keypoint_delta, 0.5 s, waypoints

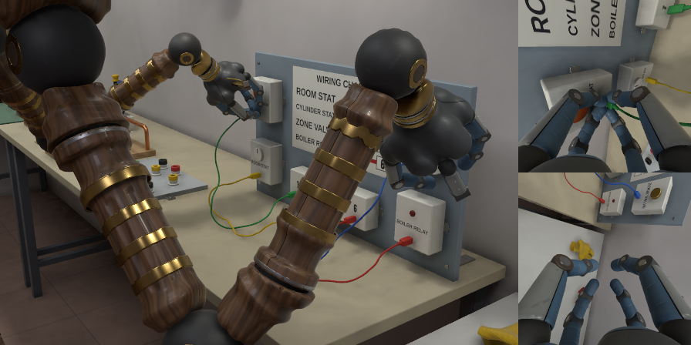R 280 287 895, 45 66 60, 85 -53 -6, 38, tips 0 -29 179, 29 0 179, 0 28 179, -29 0 179. L -17 356 1690, 59 64 49, 10 54 -83, 10, tips 0 18 178, 8 3 172, -3 -11 173, -20 -7 177. Base. Camera 632, 0 30 95, 100 1 0

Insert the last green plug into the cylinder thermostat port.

R499499499503498500495503500t500500500i500500500m500500500r500500500 L477496483502512480497485522t500511501i520498505m502482505r488506501 B500500500
